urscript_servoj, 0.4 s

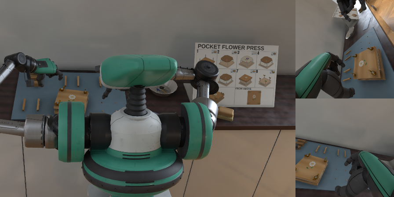R joints 113 23 -83 131 49 -102 125, 444 59 185, 27 33 -90, 94 -29 18, 41, tips 15 9 124, 15 85 126, 6 43 75, -10 40 66, -21 39 59. L joints 114 88 -92 111 124 -50 -63, 535 282 157, 39 -11 -92, -29 93 -24, 42, tips 15 -8 124, 15 -85 125, 6 -44 74, -10 -40 66, -21 -39 59. Torso joints 131. Base. Camera -918 218 1184, 78 -19 -60, -15 -98 12
servoj([1.9768, 0.4008, -1.4461, 2.2860, 0.8630, -1.7733, 2.1736]) # right
rq_move(146) # right
set_thumb([0.015, 0.009, 0.124]) # right
set_index([0.015, 0.085, 0.126]) # right
set_middle([0.006, 0.043, 0.075]) # right
set_ring([-0.010, 0.040, 0.066]) # right
set_little([-0.021, 0.039, 0.059]) # right
servoj([1.9930, 1.5279, -1.5970, 1.9445, 2.1577, -0.8713, -1.0986]) # left
rq_move(144) # left
set_thumb([0.015, -0.008, 0.124]) # left
set_index([0.015, -0.085, 0.125]) # left
set_middle([0.006, -0.044, 0.074]) # left
set_ring([-0.010, -0.040, 0.066]) # left
set_little([-0.021, -0.039, 0.059]) # left
set_torso([0.131])
set_base([0.000, 0.000, 0.0000])

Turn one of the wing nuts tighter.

halt
